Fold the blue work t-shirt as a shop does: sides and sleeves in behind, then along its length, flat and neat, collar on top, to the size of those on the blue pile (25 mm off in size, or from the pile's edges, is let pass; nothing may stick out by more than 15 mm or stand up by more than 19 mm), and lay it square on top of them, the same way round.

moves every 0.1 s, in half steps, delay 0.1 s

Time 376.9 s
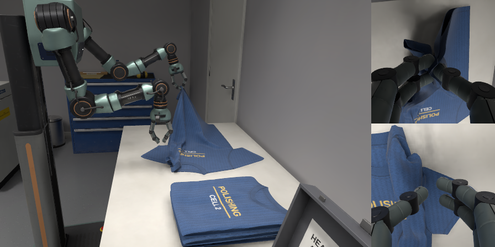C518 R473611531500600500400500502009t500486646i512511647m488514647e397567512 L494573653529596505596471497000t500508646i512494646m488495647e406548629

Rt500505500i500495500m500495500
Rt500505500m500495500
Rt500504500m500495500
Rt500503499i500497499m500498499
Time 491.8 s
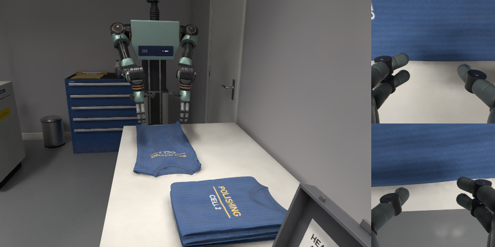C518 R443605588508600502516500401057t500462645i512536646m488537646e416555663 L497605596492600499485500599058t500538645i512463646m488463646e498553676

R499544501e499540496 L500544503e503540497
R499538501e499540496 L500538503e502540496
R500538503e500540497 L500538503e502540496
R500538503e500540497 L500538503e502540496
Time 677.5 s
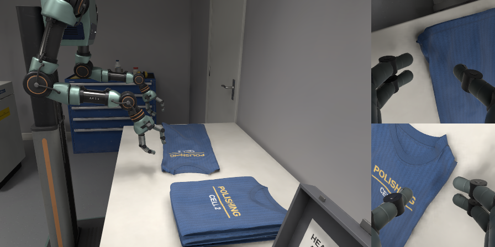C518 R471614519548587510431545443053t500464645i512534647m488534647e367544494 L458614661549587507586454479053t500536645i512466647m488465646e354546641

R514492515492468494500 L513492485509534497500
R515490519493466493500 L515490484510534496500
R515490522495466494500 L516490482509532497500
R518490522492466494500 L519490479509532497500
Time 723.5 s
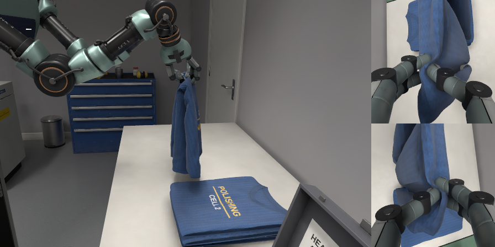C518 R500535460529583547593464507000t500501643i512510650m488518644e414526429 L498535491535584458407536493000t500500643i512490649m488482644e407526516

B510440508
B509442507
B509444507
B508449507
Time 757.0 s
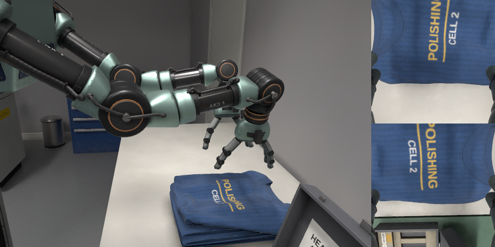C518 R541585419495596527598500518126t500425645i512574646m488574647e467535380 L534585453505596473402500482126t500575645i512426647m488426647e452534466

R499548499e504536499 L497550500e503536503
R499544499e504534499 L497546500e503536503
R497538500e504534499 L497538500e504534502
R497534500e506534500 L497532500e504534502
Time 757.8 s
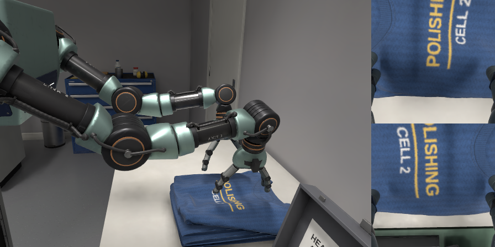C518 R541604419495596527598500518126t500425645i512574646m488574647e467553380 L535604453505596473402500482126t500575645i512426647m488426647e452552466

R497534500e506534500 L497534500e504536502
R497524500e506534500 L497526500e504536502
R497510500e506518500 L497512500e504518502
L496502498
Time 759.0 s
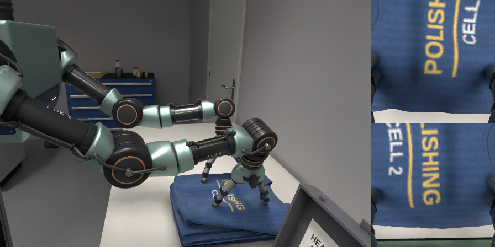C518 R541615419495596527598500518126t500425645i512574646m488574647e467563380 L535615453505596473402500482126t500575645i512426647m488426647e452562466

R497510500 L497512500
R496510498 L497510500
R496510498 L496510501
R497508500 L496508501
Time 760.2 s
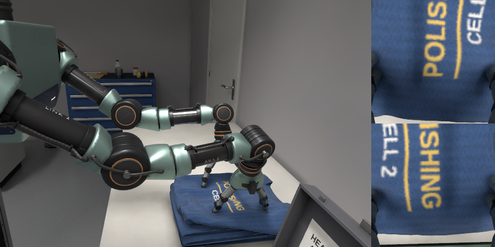C518 R541619419497596527598498518126t500425646i512574646m488574647e466564379 L535619454507596473402502482126t500575645i512426647m488426647e451563467

R496504498502500496500 L497504500500500497500m500499500
R496502498502500496500 L497502500500500497500
R497504500500498497500
L497504497
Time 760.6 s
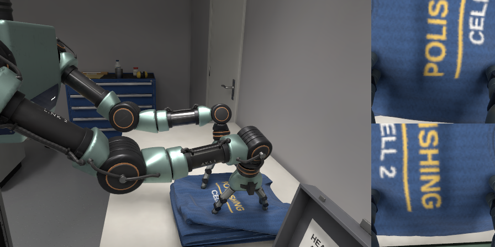C518 R540619419500596528598495518126t500425646i512574646m488574647e465566379 L534619454510596474402505482126t500575646i512426647m488426647e449565466

R499502501 L497504497500498500500
R499502501500498500500 L497502500t500500499
R497502503500496500500
R497502503
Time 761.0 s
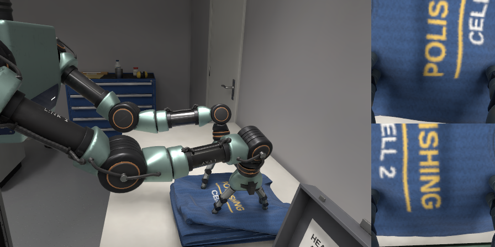C518 R541619420499596528598495519126t500425645i512574646m488574647e465565379 L534619454510596474402505481126t500575646i512426647m488426647e449565466

R496502504499496499500 L499502501
R496502507 L497502503500498500500
R496502507
R496502507501498499500 L497502503t500499501
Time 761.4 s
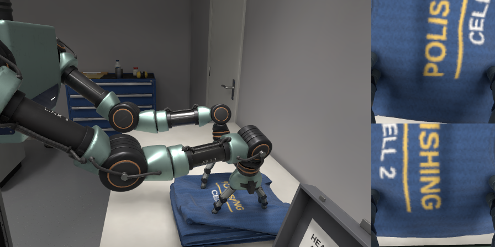C518 R540619420499596528598495521126t500425645i512574646m488574647e465565380 L534619454510596474402505481126t500576645i512426647m488426647e449566466

hold
R497502503500498500500
R497502503t500501500 Lt500498501
hold
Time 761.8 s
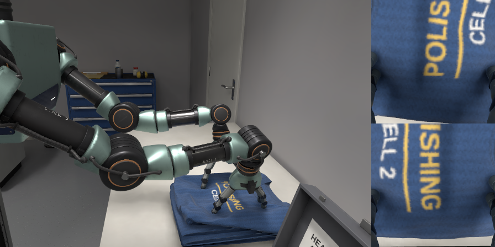C518 R540619421498596528597496522126t500425645i512574646m488574647e465565380 L534619454510596474402505481126t500576645i512426647m488426647e449566466

Lm500500499
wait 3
Lm500501501
Rt500501501
R497496503 L497496500
R497490503 L497490500
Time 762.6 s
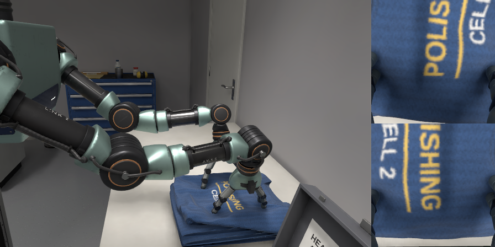C518 R540619421498596528597496522126t500425645i512574646m488574647e465564380 L534619454510596474402505481126t500575646i512426647m488426646e449566466

R497482503 L497484500t500499500
R496476501 L497474500
R496468501t500501500 L497468500
R497464500t500500499 L497464500t500501500
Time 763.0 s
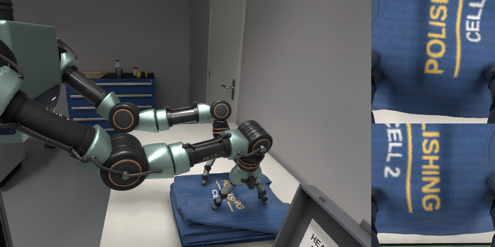C518 R540615421498596528597495522126t500425646i512574646m488574647e465565381 L534615454510596474402505480126t500574646i512426647m488426647e449566466

R499474499t500499500 L497474500
Rt500499500 Lm500499500
R497496500 L499496499
hold
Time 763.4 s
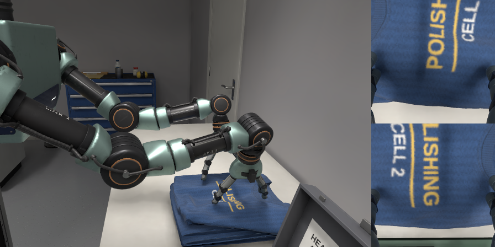C518 R540611421498596528597495522126t500425646i512574646m488574647e465564381 L534611454510596474402505481126t500575646i512426647m488426647e449565466

hold
R497492500 L494492500
R497480500e504478499 L496480498e501480501
R499464499e504462499 L497466500e503462503
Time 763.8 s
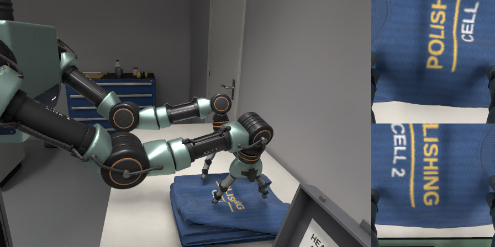C518 R540610421498596528597495522126t500425646i512574646m488574647e465564381 L534610454510596474402505481126t500575646i512426647m488425647e449565465

R497452500e504454499 L497452500e503454503
R496450498e504456499 L497450500e503456503
R497454500e504456499 L497454500e504456502
R499460499e504456499 L497460500e503458503
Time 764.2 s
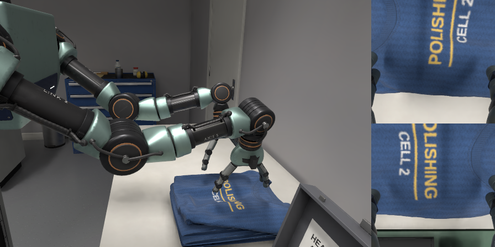C518 R540600421498596528597495522126t500425646i512574646m488574647e465556381 L534600454510596474402505481126t500575646i512426647m488425647e449557465

R497462500e504458499 L497462500e503458503
R497460500e504458499 L497460500e503458503
R496462498e504460499 L497462500e503458503
R496460498e504458499 L497460500e503458503
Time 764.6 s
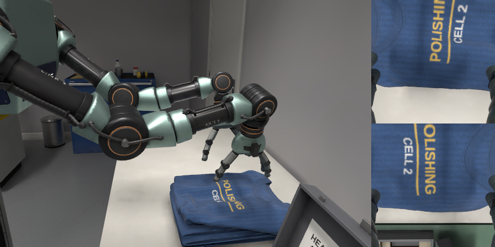C518 R540592421498596528597495522126t500425646i512574646m488574647e465548381 L534592454510596474402505481126t500575646i512426647m488425647e449549465

R497460500e504456499 L497462500e503456503
R497462500e504456499 L497462500e503456503
R497466500e503456497 L497466500e503458503
R497478500e503464497 L497476500e503464503
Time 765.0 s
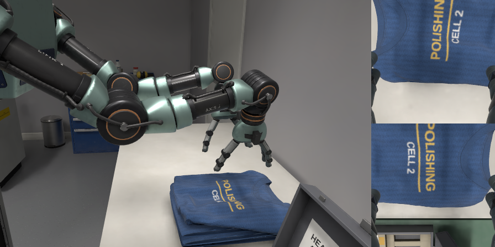C518 R540584421498596528597495522126t500425646i512574646m488574647e465539381 L534584454510596474402505481126t500575646i512426647m488425647e449541465

hold
hold
hold
R499496499
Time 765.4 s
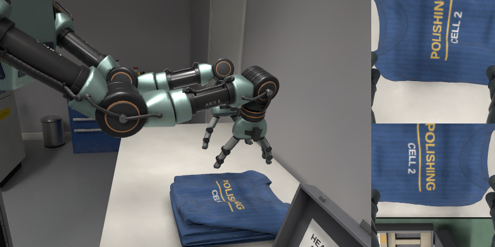C518 R540583421498596528597495522126t500425646i512574646m488574647e465536381 L534583454510596474402505481126t500575646i512426647m488425647e449537466

hold
R499492496501506499500 L497494503499492499500
R500484489503520500500 L498486513496480498500
R502480482506530500500 L498480521494472500500
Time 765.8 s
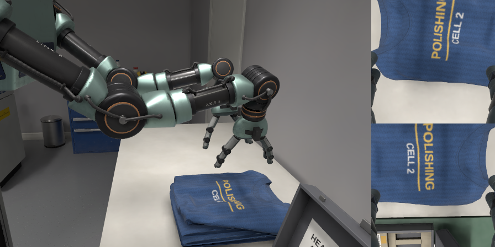C518 R541582421500596528598495518126t500425646i512574646m488574647e465536381 L534582455511596474403505476126t500575646i512426647m488425647e449537466

R505478482507534502500 L496478523494470500500
R505478482507536502500 L496478523494468497500
R503480483506534500500 L498478521494468497500
R503482483504534502500 L499480520494470500500
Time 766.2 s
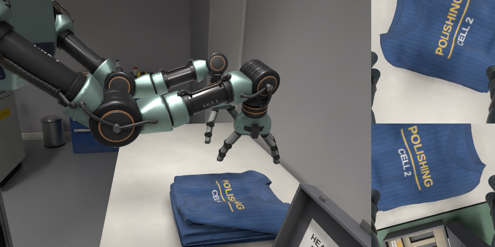C518 R542578417507594532600496492126t500425646i512574646m488574647e463539378 L535578460519594473411505454126t500575646i512426647m488425647e446540468

R505478485506534503500 L498480518494470500500
R503480486507534502500 L498480518494468500500
R503482486506534500500 L497482517494468500500
R503482486506534500500 L498482516494468497500
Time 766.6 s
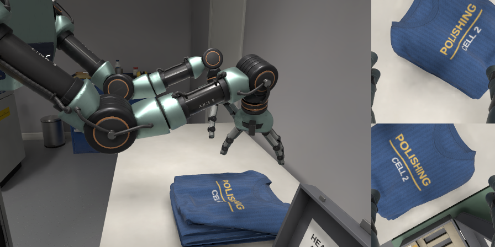C518 R544574414514593534594498467126t500425646i512574646m488574647e461542376 L535574464525593474425502434126t500575646i512426647m488425647e444542470

R503482489506534500500 L497482514494470497500
R502482490507532502500 L498482513493470498500
R502482490510530502500 L498484513490470498500
R502484487513530502500 L498484513487470498500
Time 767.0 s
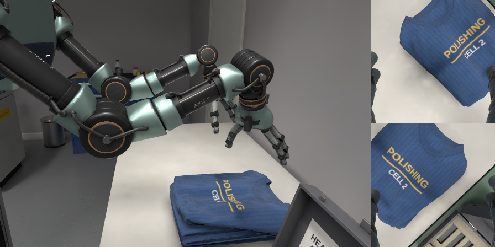C518 R545570411522592534583501444126t500425646i512574646m488574647e460544375 L535570467532592476442499418126t500575646i512426647m488425647e442544471

R500484489513530502500 L497484511486470497500
R502484490514530500500 L498482510487470495500
R500484492514530500500 L497484511489470497500
R500484492513528502500 L498484510487472498500
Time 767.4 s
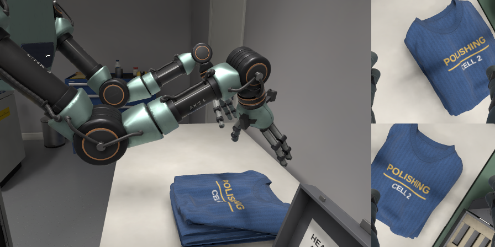C518 R546567409530588537565510425126t500425646i512574646m488574647e457547372 L535567470541588476465491407126t500575646i512426647m488425647e439547473

R500484492513528502500 L497486508486472497500
R500486492514530500500 L497486508487470495500
R500488492514530500500 L498486507487470495500
R500486494513530502500 L497484506486470497500
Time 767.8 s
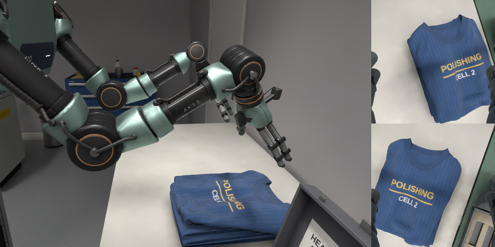C518 R547564407536585538550517415126t500425646i512574646m488574647e455549371 L536564472548585477484483403126t500575646i512426647m488425647e437549474

R500486494513530502500 L497488506486470497500
R499490496511524500500 L498490504492476497500
L499494501496488498500
hold
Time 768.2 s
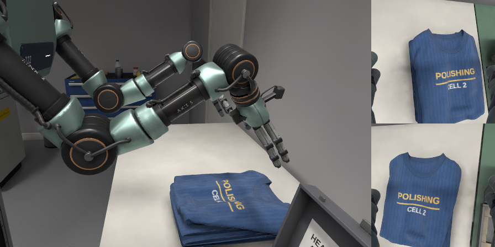C518 R548562406543582538532525409126t500425646i512574646m488574647e453551371 L536562473554582480502475403126t500575646i512426647m488425647e435551473

R497496500500500500500 L497498500
hold
hold
R497498500
R497498500499498499500 Lt500497500i500504500m500504500
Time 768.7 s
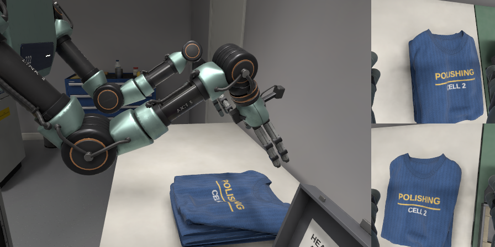C518 R548562406543582538532526409126t500425646i512574646m488574647e453551371 L536562473554582480502475403126t500575646i512426647m488425647e435551473

R496502498494488500500 L497502497504512502500t500488500i500512500m500512500
R493508498489478500500 L496508493511524503500i500512500m500511500
R493510498487472498500 L497510491514528503500t500490499i500511499m500511499
R492510500487470498500 L498508489514530503500t500493499i500511499m500511499
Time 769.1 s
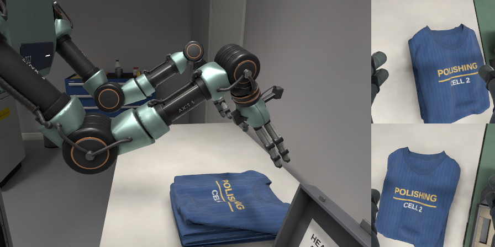C518 R547564406538584538545519413126t500425646i512574646m488574647e454550371 L535564472549584478489481402107t500563646i512439647m488438647e436550473

R492508500486470500500 L496508490514530503500t500494500i500512500m500511500
R490510501486470500500 L495510491513530502500t500494500i500513500m500512500
R491510503486470497500 L496510490511530503500t500494500i500513500m500513500
R494510503486470497500 L495508489513530505500t500492500i500511500m500512500
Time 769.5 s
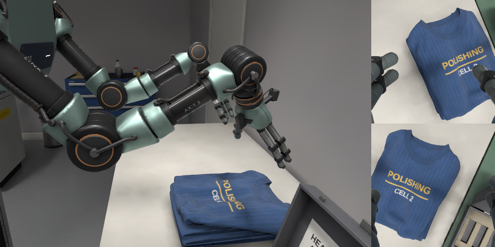C518 R545566406531587537562511422126t500425646i512574646m488574647e456549371 L535566470543587476470489405087t500556646i512452646m488451647e438549473

R494510503486470500500 L495510489514530503500t500492500i500505500m500505500
R494510503486470500500 L495510489514528503500t500491500i500503500m500504500
R497510503486470500500 L495510489514530503500t500491500
R497510503487472498500 L495510489513530502500t500501500i500503500m500503500
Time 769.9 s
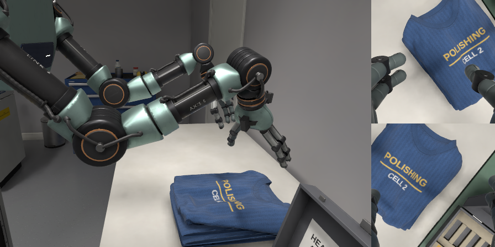C518 R545569407524591534578503438126t500425646i512574646m488574647e458547372 L534569468535591477449497414070t500547646i512460646m488459647e440546471

R496510504489474500500 L493510490510530502500t500492499i500510499m500510499
R497510503490476501500 L493510490506530500500t500499500i500501500m500501500
R498510504490476501500 L493510487503532500500t500488499i500506500m500506500
R498512504493476501500 L493512487501532499500t500499500i500495500m500496500
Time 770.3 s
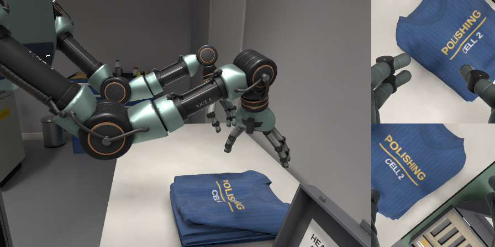C518 R544572408517594530589498455126t500425646i512574646m488574647e460544373 L533572465528593475430502428060t500542645i512465646m488465646e442545470

R497510506493476501500 L492512488501532499500i500496500
R497512506491476503500 L492512488503532500500
R498510507491476503500 L493512487503532500500
R500510506493476501500 L492512486501532499500
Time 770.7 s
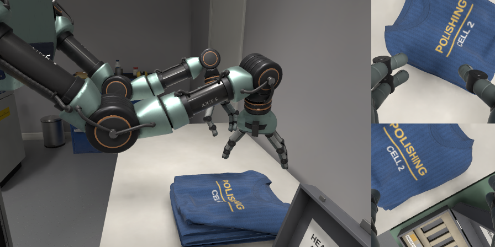C518 R544575409510596527597498474126t500425646i512574646m488574647e464540375 L532575462521593470413503450061t500540645i512462646m488462646e443543470

R500512506493476501500 L491512484501534499500
R501512507490476501500 L491512484504534499500
R500512508490476501500 L491512484504532499500
R501512507493476501500 L491512484501530499500
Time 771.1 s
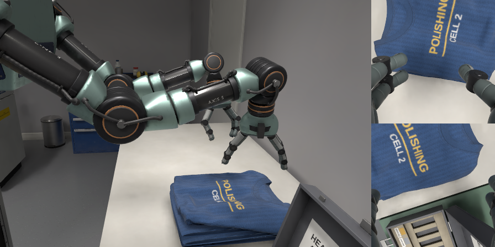C518 R545578411505597522600497490126t500425646i512574646m488574647e466537377 L531578459515594468405505471062t500540645i512461646m488461646e444542470

R500512508493476501500 L492512483501532499500
R500512508491476503500 L492512483503534500500
R503512509491476503500 L491512481503532500500
R503512509493478501500 L491512484503530500500
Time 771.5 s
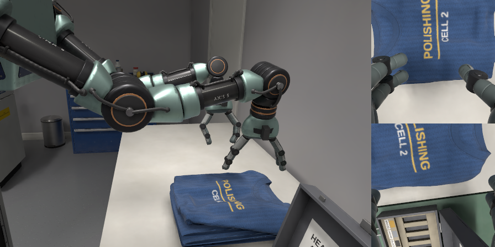C518 R546581412499599517600499509126t500425646i512574646m488574647e469532379 L529581456507594467400506495062t500540645i512461646m488461646e446540468

R500508506494486500500 L493508490501520499500
hold
hold
L496496498
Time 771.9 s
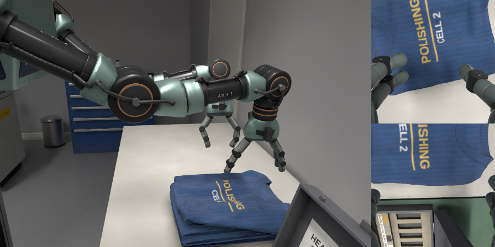C518 R546583413497599513598500517126t500425646i512574646m488574647e471528380 L528583454503594467400506507062t500540645i512461646m488461646e447539467

hold
L497498500
R496500498 L497502500
R496510498e504506499 L497510500e504506502
R496524498500498500500e504520499 L497524500e504522502
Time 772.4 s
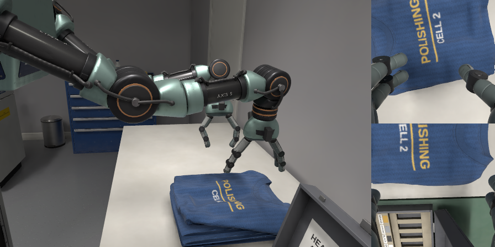C518 R546583413498599514598500517126t500425646i512574646m488574647e471529380 L528584454504594467400506507062t500540645i512461646m488461646e447540467

R497538500e506530500 L497538500e504534502
R499546499e504534499 L497548500e504538502
R497548500e504536499 L497548500e504538502
R497542500e504536499 L497542500e504536502
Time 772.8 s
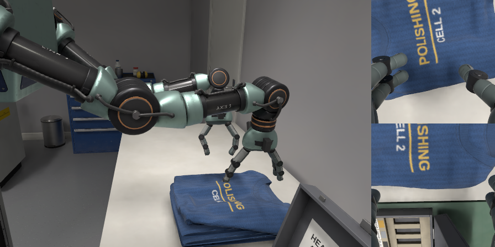C518 R546592413497599513598500518126t500425646i512574646m488574647e471535380 L528592454504594467400506507062t500540645i512461646m488461646e447547467

R496538498e503536500 L497538500e504536502
R496536498e504536499 L497536500e504536502
R496540498e504536499 L497540500e504536502
R497538500e504536499 L497540500e504536502
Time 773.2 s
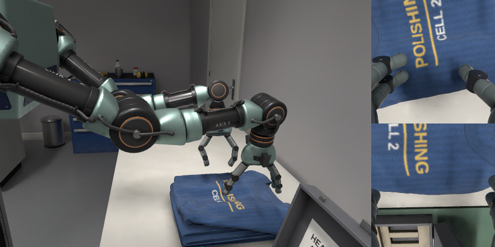C518 R546601413497599514598500518126t500425646i512574646m488574647e471544380 L528601454504594467400506507062t500540645i512461646m488461646e447556467

R497538500e504536499 L497538500e504536502
R497534500e504534499 L497534500e504536502
R497526500e503534500 L497526500e506534500
R497510500
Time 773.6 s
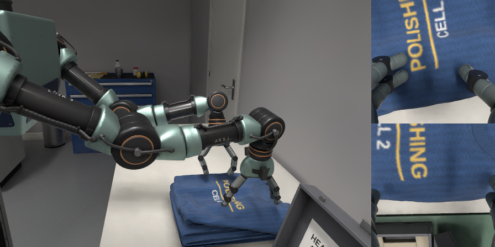C518 R546610413497599514598500518126t500425646i512574646m488574647e471553380 L528610454504594467400506507062t500540645i512461646m488461646e447565467

L497500500
hold
L496500498
hold
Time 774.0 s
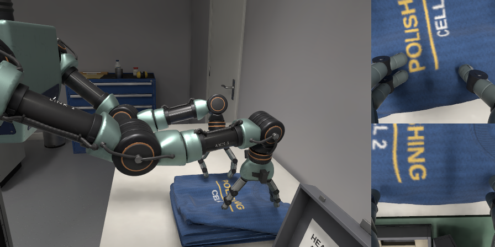C518 R546611413497599514598500518126t500425646i512574646m488574647e472556380 L528611454504594467400506507062t500540645i512461646m488461646e447568467

L499500499
R496506498 L497508500
R496518498 L497516500
R496522498 L497520500
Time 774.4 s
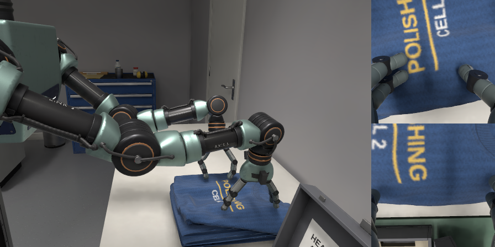C518 R546613413497599514598500518126t500425646i512574646m488574647e471556380 L528613454504594467400506506062t500540645i512461646m488461646e447568467

R497520500 L497518500
R497518500 L497516500
R496514498 L497512500
R497512497 L497510500
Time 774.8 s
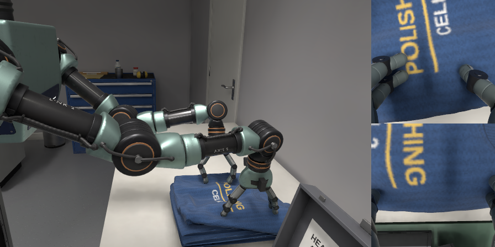C518 R546618413497599513598500518126t500425646i512574646m488574647e472556380 L528617454503594467400506507062t500540645i512461646m488461646e446568467

R496510498 L497510500
R496508498 L497510500m500499501
R496506498 L497506500
R497504500 L497504500
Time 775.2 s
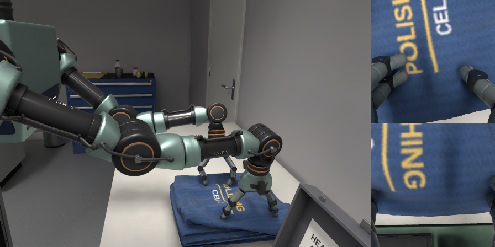C518 R546620413497599514598500518126t500425646i512574646m488574647e472556380 L528619454504594467400506507061t500540645i512461646m488461647e446569468

hold
hold
R496500498
hold
Ri500500501
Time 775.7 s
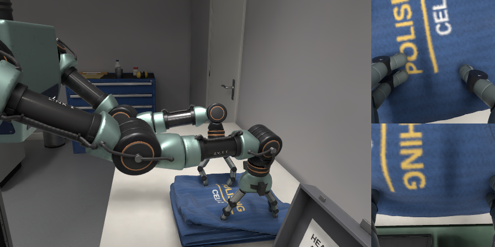C518 R546620413498599514598500518126t500425646i512574646m488574647e472556380 L528619454504594467400506507061t500540645i512461646m488461647e446569468

R496502498500500503500
R494502500 Lt500500501
R494502500499498501500t500500499i500499500
R494502503499496501500 Lm500498500
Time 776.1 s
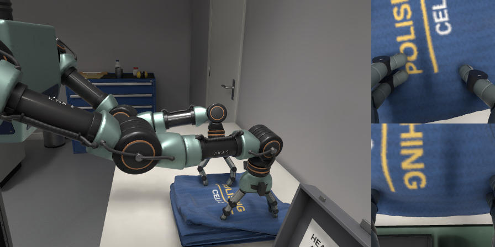C518 R546620413497599514598500518126t500425646i512574647m488574647e472555380 L528619454504594467400506507061t500540645i512461646m488461647e446569468

R496502504 Lt500501500
R494502505500496500500
R494500508500494500500
R493500510t500500501
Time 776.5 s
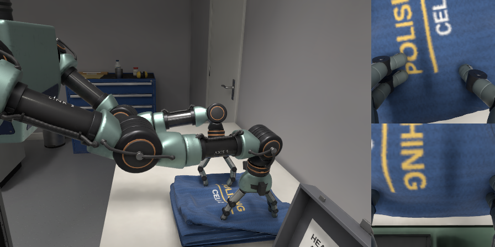C518 R546620414497599513598500520126t500425645i512575646m488574647e472555380 L528619454504594467400506507062t500540646i512461646m488461647e446569468

R493500510500496503500i500498501
R493500510500496503500
R493500510501494501500
R493502510
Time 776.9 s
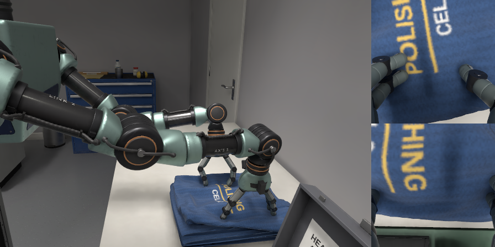C518 R546620415496599513597501522126t500425646i512574647m488574647e473553381 L528619454504594467400506507062t500540646i512461646m488461646e446569468

R493502510499496501500
R491502508499496501500
R491500508501494501500
R493502507501494501500
